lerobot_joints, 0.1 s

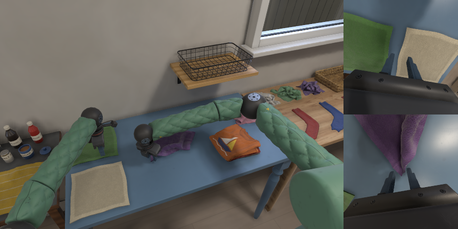R joints 94 4 -101 86 -95 87 -48, 760 207 812, 13 -15 -98, -77 -64 0, 33. L joints 91 58 -88 93 90 -92 -60, 828 432 892, 0 0 -100, -100 9 0, 34. Torso joints 532. Base. Camera 24 387 1714, 72 -29 -64, -38 -93 -1
{"right_j1.pos": 93.6, "right_j2.pos": 4.3, "right_j3.pos": -100.6, "right_j4.pos": 86.3, "right_j5.pos": -95.0, "right_j6.pos": 87.4, "right_j7.pos": -47.6, "right_grip.pos": 30, "left_j1.pos": 90.8, "left_j2.pos": 58.2, "left_j3.pos": -88.0, "left_j4.pos": 93.1, "left_j5.pos": 90.1, "left_j6.pos": -92.4, "left_j7.pos": -60.1, "left_grip.pos": 31, "t1.pos": 532.0, "forward.pos": 0.0, "left.pos": 0.0, "turn_left.pos": 0.0}

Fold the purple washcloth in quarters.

{"right_j1.pos": 94.4, "right_j2.pos": 3.5, "right_j3.pos": -99.8, "right_j4.pos": 86.4, "right_j5.pos": -94.1, "right_j6.pos": 88.5, "right_j7.pos": -46.6, "right_grip.pos": 30, "left_j1.pos": 90.6, "left_j2.pos": 56.9, "left_j3.pos": -87.9, "left_j4.pos": 92.3, "left_j5.pos": 90.1, "left_j6.pos": -92.4, "left_j7.pos": -60.2, "left_grip.pos": 31, "t1.pos": 532.0, "forward.pos": 0.0, "left.pos": 0.0, "turn_left.pos": 0.0}
